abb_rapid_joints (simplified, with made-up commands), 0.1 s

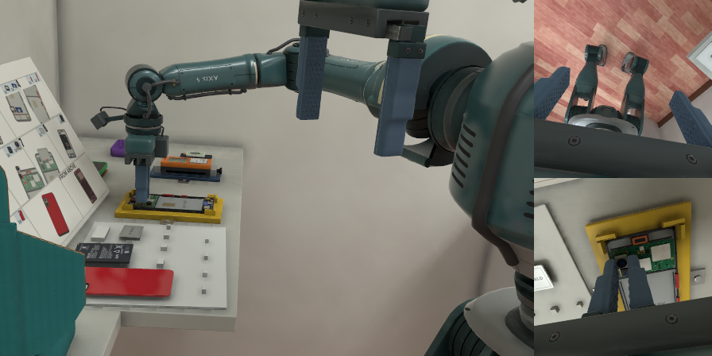R joints 51 90 -59 82 -89 82 16, 361 -601 39, 0 0 -100, -41 -91 0, 12. L joints 127 16 -89 94 -53 98 -99, 353 8 322, 0 0 -100, 0 -100 0, 110. Torso joints 396. Camera 626 395 421, -44 -84 -31, -89 44 8
T_ROB_R: MoveAbsJ [50.9,90.1,-59.0,81.9,-88.6,81.8,15.9], v10, fine, tool0;
T_ROB_R: g_MoveTo 12.0;
T_ROB_L: MoveAbsJ [127.3,16.3,-88.8,94.2,-53.1,98.2,-98.9], v10, fine, tool0;
T_ROB_L: g_MoveTo 110.0;
Set_torso [396.2];

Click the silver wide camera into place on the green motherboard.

T_ROB_R: MoveAbsJ [50.7,90.0,-59.2,81.9,-88.6,81.5,15.9], v10, fine, tool0;
T_ROB_R: g_MoveTo 9.2;
